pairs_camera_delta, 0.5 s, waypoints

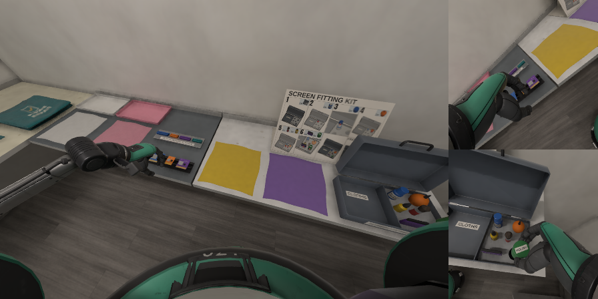R 728 222 458, -39 58 71, 47 -54 70, 34, tips 15 21 124, 24 70 126, 7 71 125, -10 43 56, -22 42 51. L -244 66 533, 1 65 76, -38 71 -59, 27, tips 16 -26 125, 24 -67 125, 7 -68 126, -10 -41 66, -21 -40 59. Base. Camera 604, 0 -64 -77

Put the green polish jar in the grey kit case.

R: position x=-5 y=+13 z=+18 rotation rx=+0.2 ry=-0.2 rz=-0.2 grip=-15 thumb thumb_x=+2 thumb_y=+20 thumb_z=-5 index index_x=-1 index_y=-11 index_z=-3 middle middle_x=+0 middle_y=-10 middle_z=-3 ring ring_x=+0 ring_y=+0 ring_z=+0 little little_x=+1 little_y=+0 little_z=+1 | L: position x=+0 y=+0 z=+0 grip=+1 thumb thumb_x=+0 thumb_y=+0 thumb_z=+0 index index_x=+0 index_y=+0 index_z=+0 ring ring_x=+0 ring_y=+0 ring_z=+0 little little_x=+0 little_y=+0 little_z=+0
